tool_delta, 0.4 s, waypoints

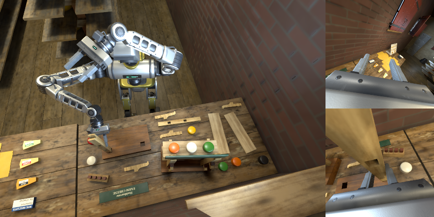R -310 933 207, 16 65 -75, -98 0 -21, 30. L -287 453 352, -65 22 -72, -76 -19 63, 57. Base. Camera 1119, 4 90 43, 100 -4 0

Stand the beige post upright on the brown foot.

R493499506500500500490 L500500500 B500500500
